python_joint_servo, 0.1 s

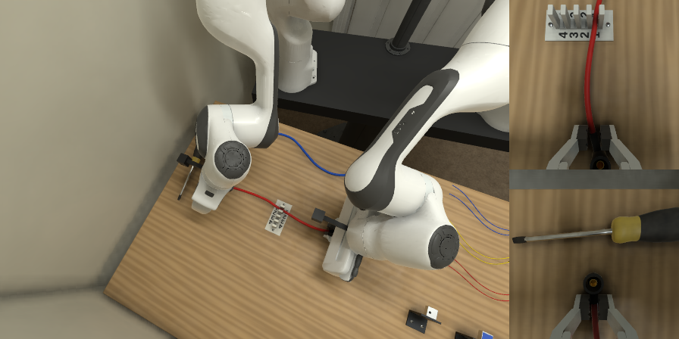R joints -9 16 1 132 -40 39 -57, 563 -475 16, -5 -40 -91, -99 14 0, 9. L joints 69 52 -42 87 76 58 77, 614 -131 16, -7 -49 -87, -99 15 0, 14. Camera 736 -229 711, -31 -19 -93, -28 95 -10
right.servo_j([-0.163, 0.274, 0.016, 2.304, -0.705, 0.685, -0.993])
right.gripper.move(0.009)
left.servo_j([1.208, 0.914, -0.737, 1.525, 1.320, 1.007, 1.341])
left.gripper.move(0.014)

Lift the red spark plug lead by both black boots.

right.gripper.move(0.049)
left.servo_j([1.208, 0.912, -0.737, 1.525, 1.319, 1.008, 1.343])
left.gripper.move(0.054)
